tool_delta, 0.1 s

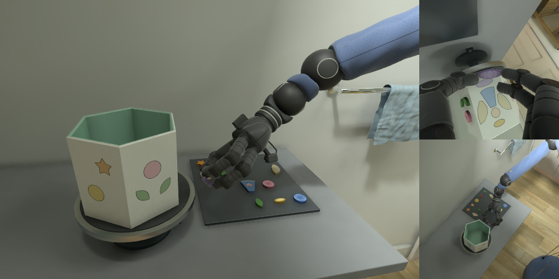R 1 288 434, -71 54 -46, 25 -41 -88, 37, tips 0 -31 159, 15 32 161, -15 26 158. Camera 408, 1 42 91, 100 -2 0

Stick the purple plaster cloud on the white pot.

R492500501501469495485t500503498i500493498m500500500
